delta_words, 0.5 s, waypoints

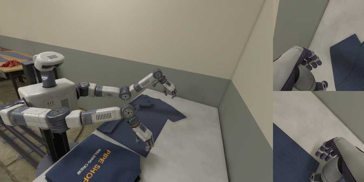R 86 559 500, 0 100 0, 93 0 -37, 43, tips 15 18 124, 21 75 125, 4 75 125, -13 76 122, -27 78 109. L 316 453 923, 26 90 35, -81 0 59, 42, tips 15 -18 125, 21 -75 125, 4 -76 125, -13 -76 122, -28 -78 109. Base. Camera 615, 4 42 90, 100 -8 0

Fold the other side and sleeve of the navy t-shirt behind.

R right 0 close 1t500500500m500500500l500500500 L right 85 down 118 near 69 tipaway 11 cw 16 tipright 11 close 1t500500500m500500500r500500500l500500500
